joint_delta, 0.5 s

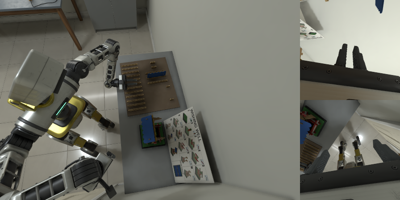R joints 132 28 -107 80 -55 101 -125, 450 -144 449, 0 0 -100, -10 -100 0, 110. L joints 23 76 -109 112 -71 -111 -60, 278 435 122, 90 39 19, -44 81 40, 16. Torso joints 461. Base. Camera 584 -62 1123, -13 38 -92, 91 42 4

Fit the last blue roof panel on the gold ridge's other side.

L467558515553633552709500 B500500500
